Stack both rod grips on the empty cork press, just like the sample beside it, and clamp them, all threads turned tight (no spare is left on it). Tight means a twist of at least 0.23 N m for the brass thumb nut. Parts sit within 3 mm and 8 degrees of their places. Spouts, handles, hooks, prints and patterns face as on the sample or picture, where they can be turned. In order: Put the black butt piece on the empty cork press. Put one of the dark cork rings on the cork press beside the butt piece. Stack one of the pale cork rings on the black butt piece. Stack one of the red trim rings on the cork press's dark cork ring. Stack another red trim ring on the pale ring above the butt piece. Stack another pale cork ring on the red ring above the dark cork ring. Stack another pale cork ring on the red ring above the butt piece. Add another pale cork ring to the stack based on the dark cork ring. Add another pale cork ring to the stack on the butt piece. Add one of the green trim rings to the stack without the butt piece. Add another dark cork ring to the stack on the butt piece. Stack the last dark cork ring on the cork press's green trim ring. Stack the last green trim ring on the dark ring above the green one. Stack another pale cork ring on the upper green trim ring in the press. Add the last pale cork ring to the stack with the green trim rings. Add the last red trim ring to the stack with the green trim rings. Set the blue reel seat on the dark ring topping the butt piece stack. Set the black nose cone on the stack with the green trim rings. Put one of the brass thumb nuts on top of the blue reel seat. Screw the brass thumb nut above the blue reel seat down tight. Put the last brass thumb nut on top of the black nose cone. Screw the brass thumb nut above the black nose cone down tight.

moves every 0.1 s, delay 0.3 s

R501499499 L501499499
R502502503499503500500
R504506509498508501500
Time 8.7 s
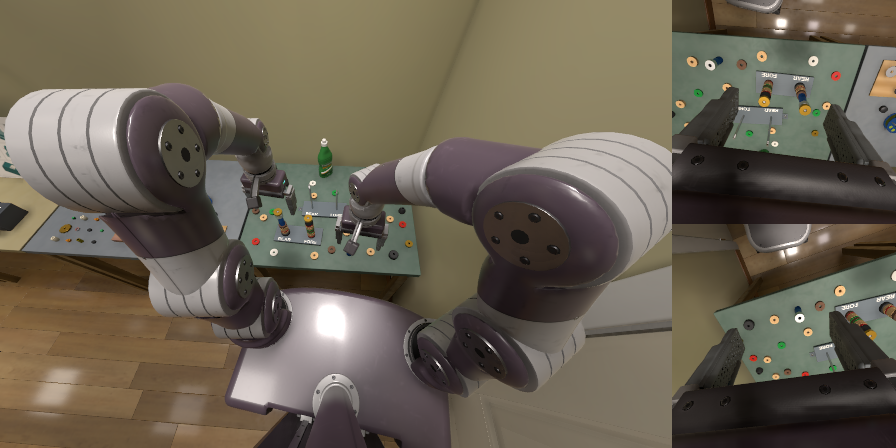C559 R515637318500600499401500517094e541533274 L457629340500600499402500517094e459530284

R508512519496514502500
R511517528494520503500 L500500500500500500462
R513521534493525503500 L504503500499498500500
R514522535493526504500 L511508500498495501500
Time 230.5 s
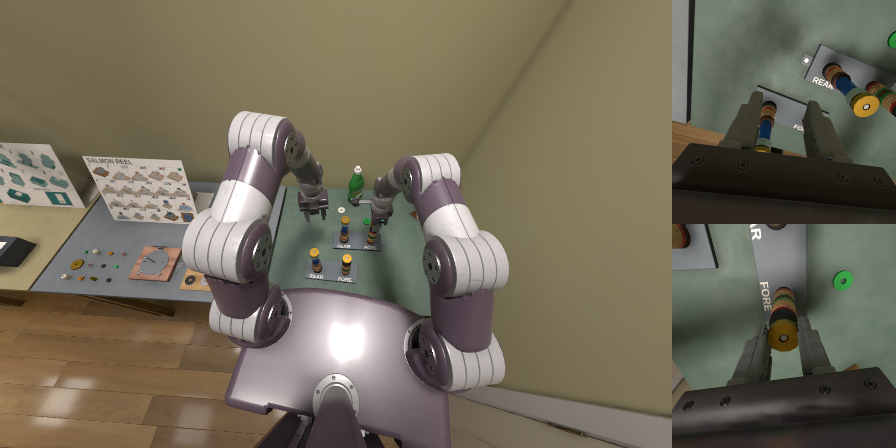C559 R537692364500600499514500599031e543579322 L481674361500600500599500513046e471559322

hold
hold
R500499499500522500500
R500499499500540500500
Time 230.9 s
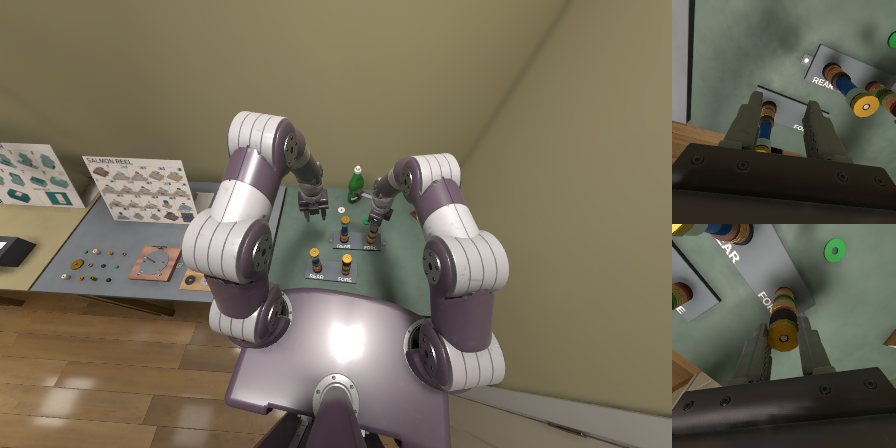C559 R537692364500600500542500591031e543579322 L481674361500600500599500513046e471559322

R500499499500531500500
R500499499501512500500
hold
hold
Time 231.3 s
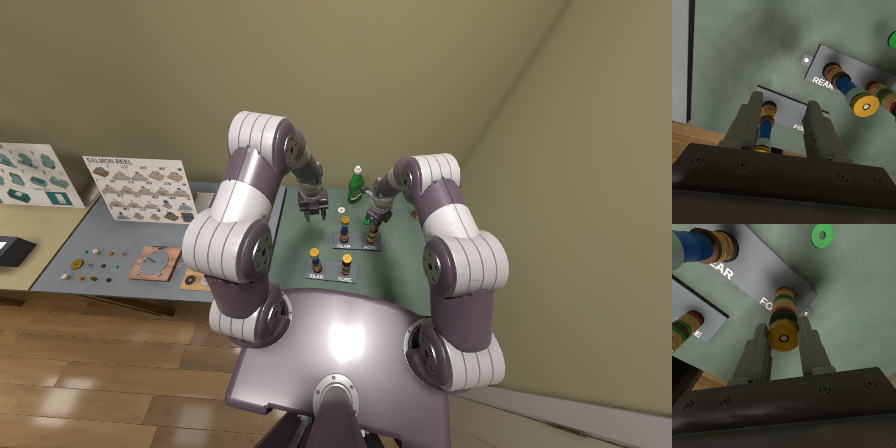C559 R537692364500600500572500569031e543579323 L481674361500600500599500513046e471559322

R500499499500521500500
R500499499500540500512
R500499499500531500500
R500499499500512500500
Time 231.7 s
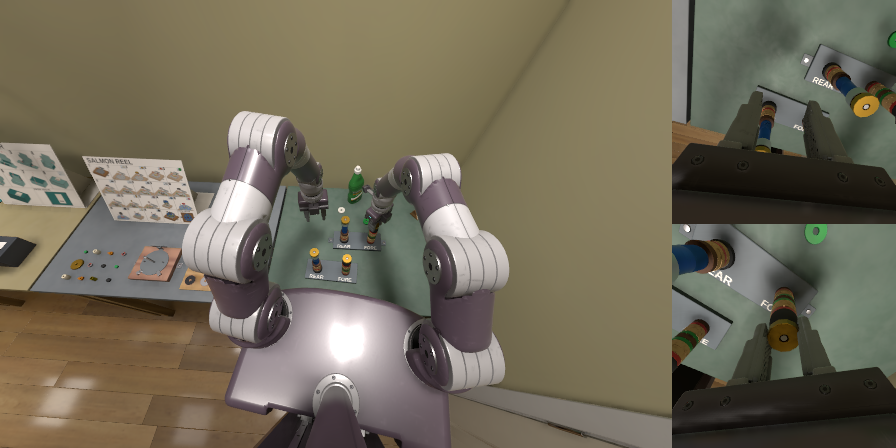C559 R537692364500600500581500559031e543579322 L481674361500600500599500513046e471559322

hold
R500499499500496500500
R500499499500477500500
R500499499500456500500
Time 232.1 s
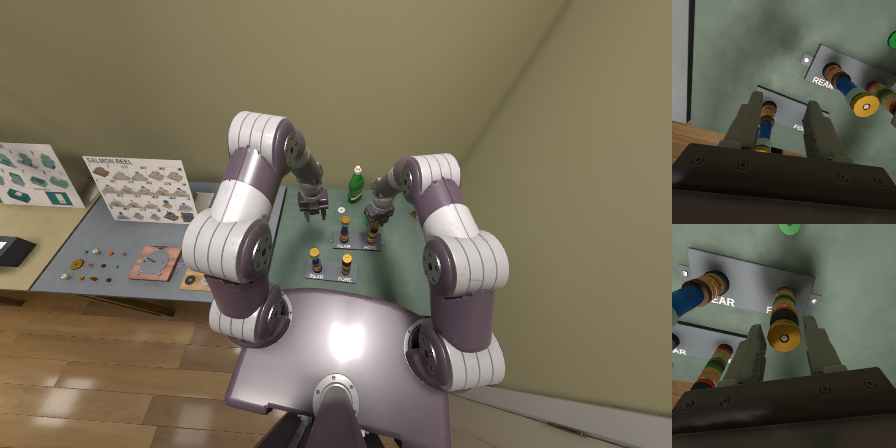C559 R537692364500600500594500534043e543579323 L481674361500600500599500513046e471559322

R500499498500445500500
R500499498500443500500
R501499499500442500500
R501499499500443500500
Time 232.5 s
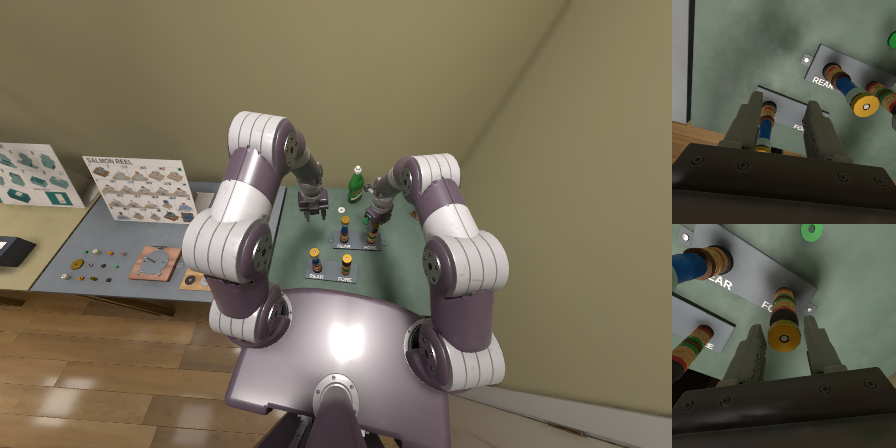C559 R537692364500600500564500577043e543579322 L481674361500600500599500513046e471559322

R500499499500443500500
R500499499500443500500
R500499499500442500500
R500500499500442500500
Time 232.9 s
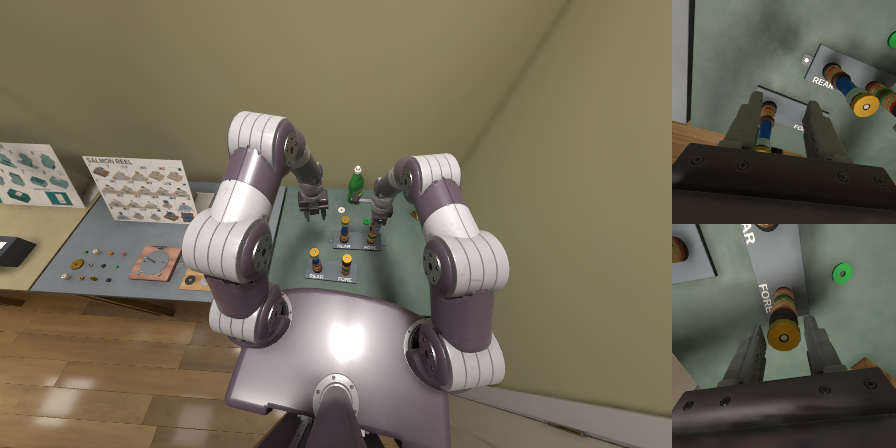C559 R537692364500600500486500599043e543579322 L481674361500600500599500513046e471559322

R500500499501443500500
R500499499501443500500
R501499499500443499500
R501499499500443499500
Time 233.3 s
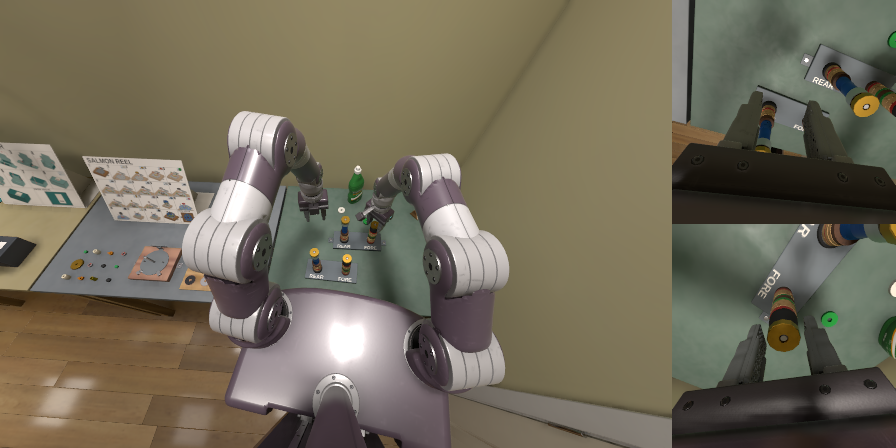C559 R537692364500600500417500556043e543579322 L481674361500600500599500513046e471559322

R500499499500443500500
R500499499500446500500
R500499499500466499500
R500499499500487500500
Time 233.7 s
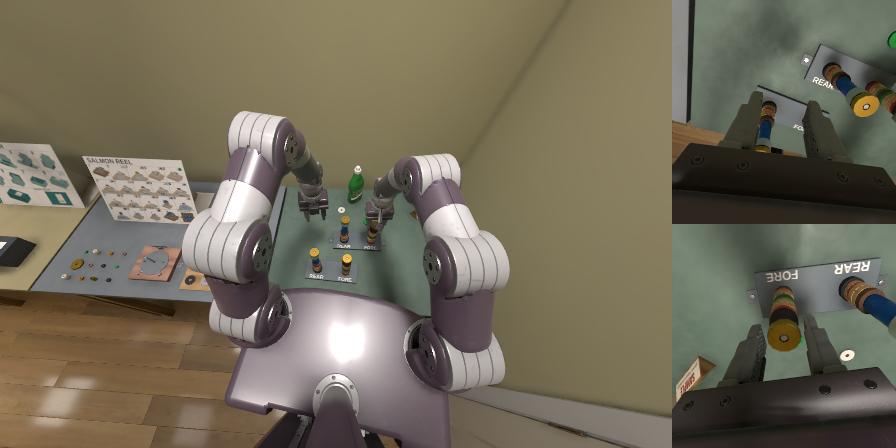C559 R537692364500600500403500477043e543579322 L481674361500600500599500513046e471559322

R500499499500498500500
R500499499500500500486
hold
hold
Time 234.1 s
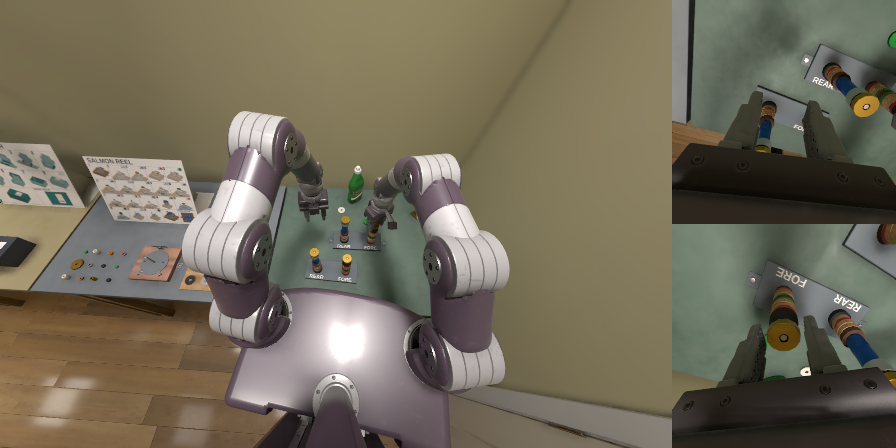C559 R537692364500600500415500448043e543579322 L481674361500600500599500513046e471559322

R500499498500500500497
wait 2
R500499498500521500500
R500499499500541500500
R500499499500550500500
R500499498500550500500
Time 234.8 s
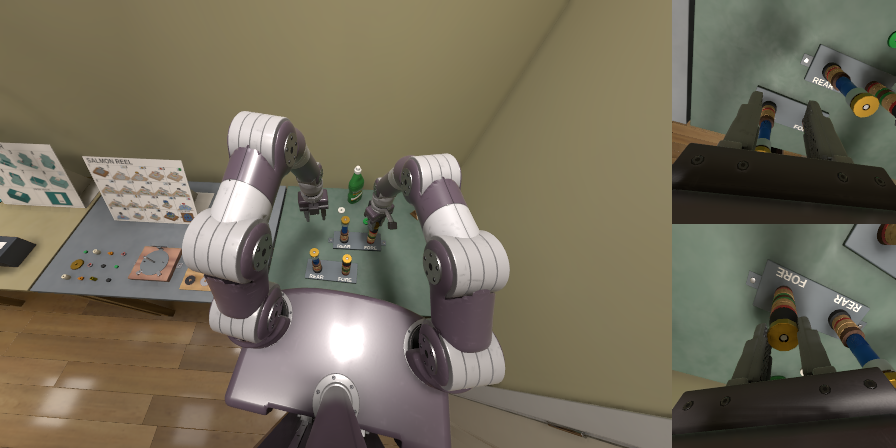C559 R537692364500600500413500450031e543579322 L481674361500600500599500513046e471559322

R500499498500550500500
R500499498500550501500
R500499498500550501500
R500499499500550500500
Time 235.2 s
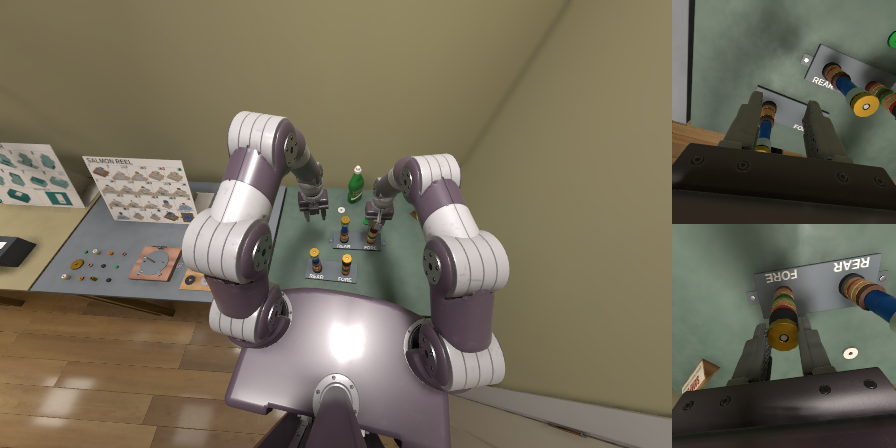C559 R537692364500600500404500528031e543579322 L480674361500600500599500513046e471559322

R500499499500550500500
R500499499500550500500
R500499499500550500500
R500499499501550501500
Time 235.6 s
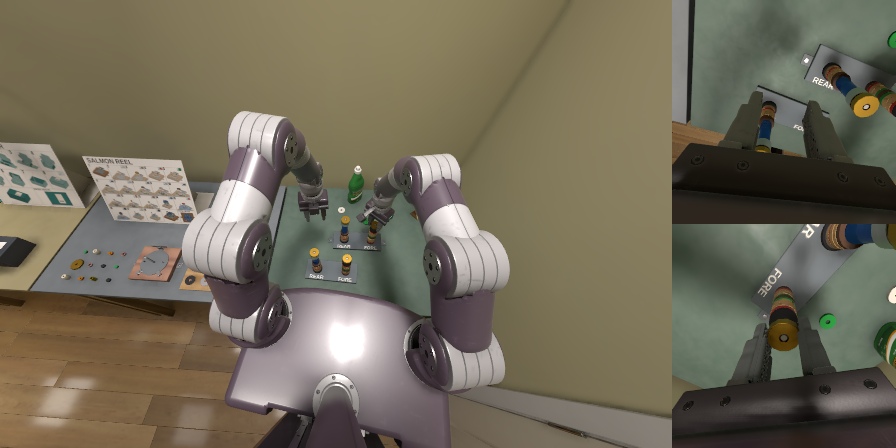C559 R537692364500600500440500580031e543579322 L480674361500600500599500513046e471559322

R500499499501549501500
R500499499500546500500
R500499499500530500500
hold
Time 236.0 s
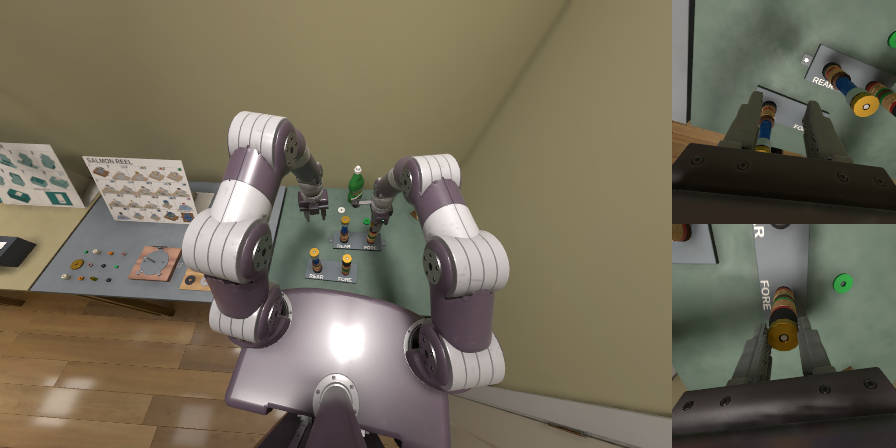C559 R537692364500600500508500600031e543579322 L481674361500600500599500513046e471559322

R500499499500502500500
hold
hold
R500499499500521500500
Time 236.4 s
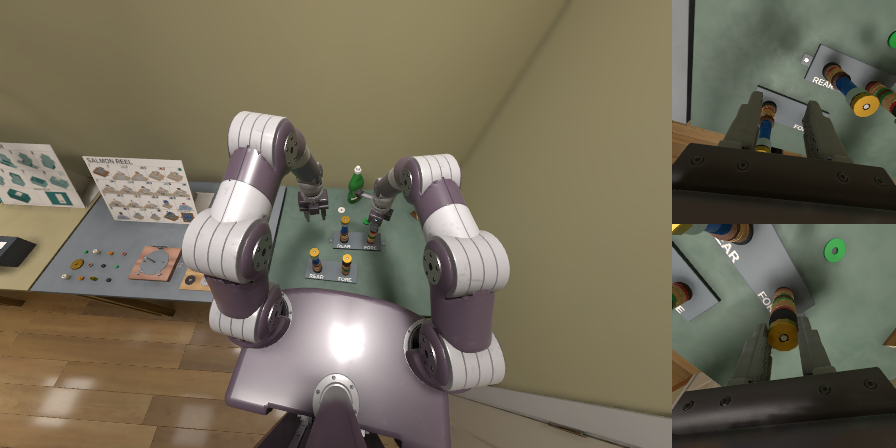C559 R537692364500600500542500591031e543579322 L481674361500600500599500513046e471559322

R500499499500540500500
R500499499500532500500
hold
hold
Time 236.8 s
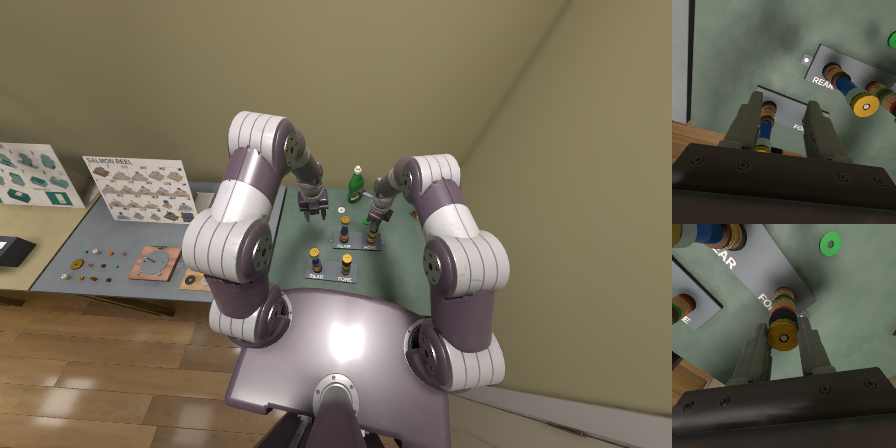C559 R537692364500600500566500575031e543579322 L481674361500600500599500513046e471559322

hold
R500499499500522501500
R500499499500540501512
R500499499500531500500
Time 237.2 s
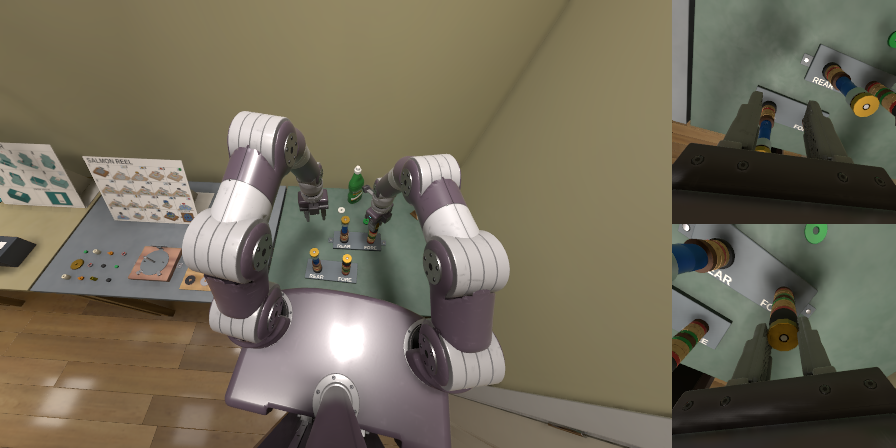C559 R537692364500600500574500568031e543579322 L481674361500600500599500513046e471559322

R500499499500512500500
hold
R500499499500496500500
R500499499500477500500
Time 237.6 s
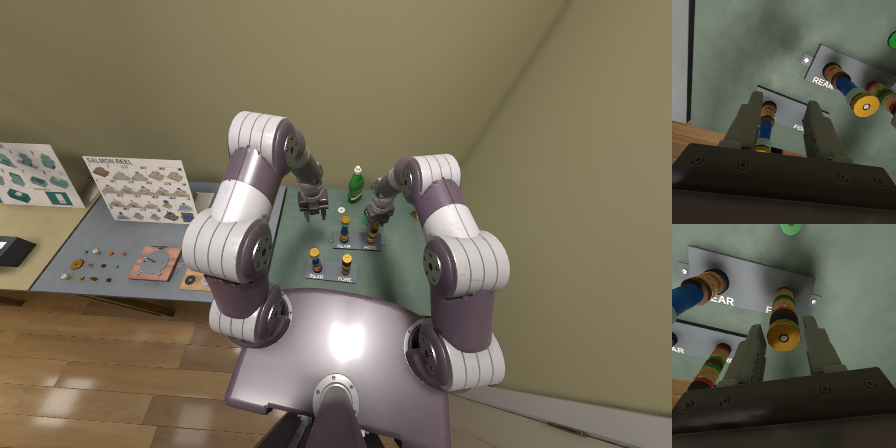C559 R537692364500600500594500534043e543579322 L481674361500600500599500513046e471559322

R500499499500456500500
R500499499500445500500
R500499499500442500500
R500499498500442500500
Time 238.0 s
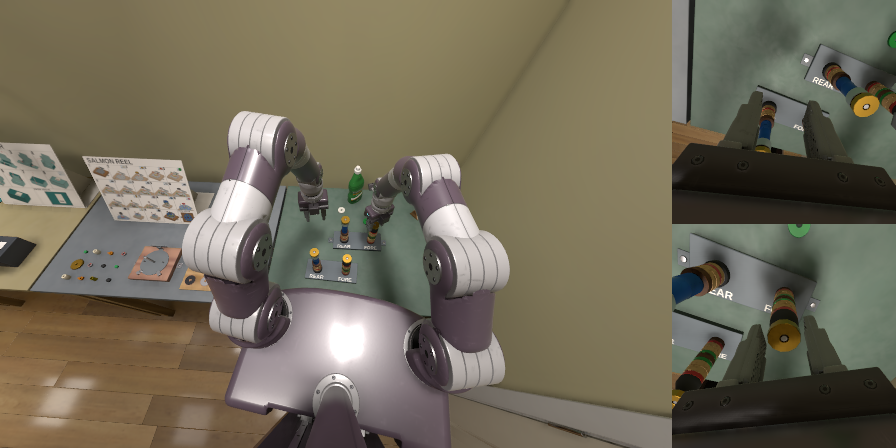C559 R537692364500600500579500562043e543579322 L481674361500600500599500513046e471559322

R500499498500443500500
R500499499501443500500
R501499499501443500500
R501499499500443499500
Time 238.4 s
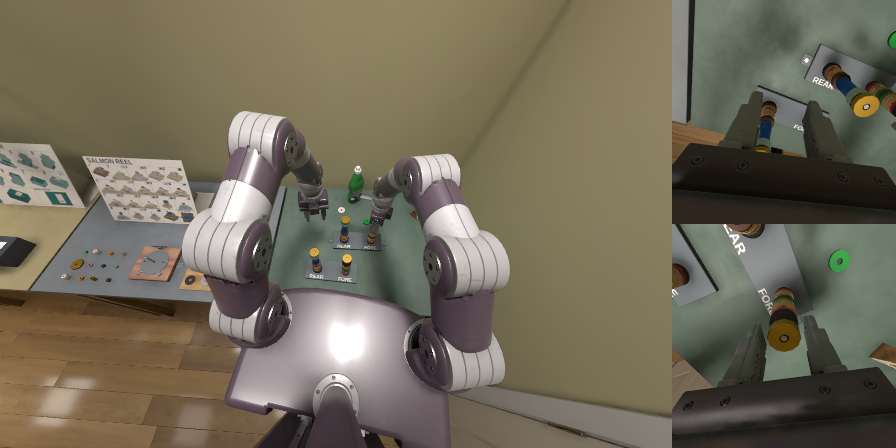C559 R537692364500600500506500600043e543579322 L481674361500600500599500513046e471559322

R500499499500443499500
R500499499500443500500
R500499499500442500500
R500499499500443500500
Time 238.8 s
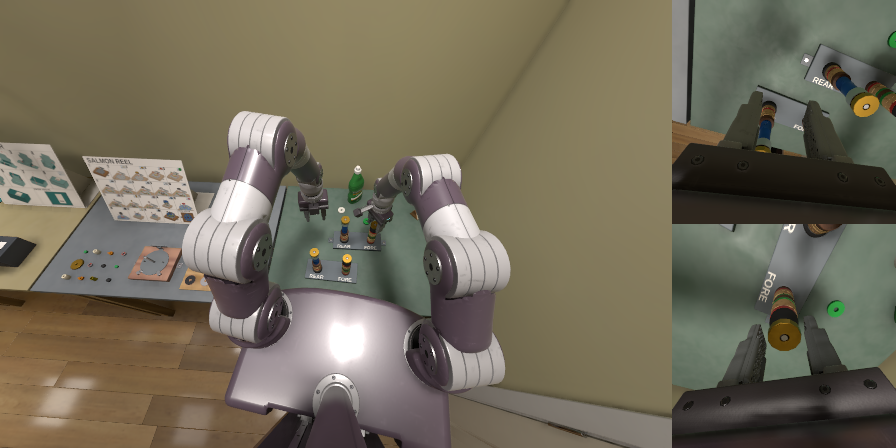C559 R537692364500600500431500572043e543579322 L481674361500600500599500513046e471559322

R500499499500443499500
R500499499500443499500
R500499499500446500500
R500499499500466500500
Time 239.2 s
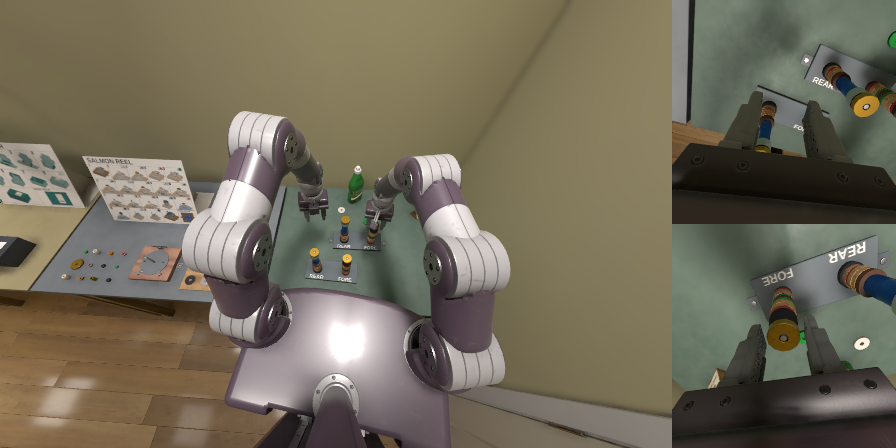C559 R537692364500600500400500497043e543579322 L481674361500600500599500513046e471559322

R501499499500487500500
hold
R500500499500500500485
hold
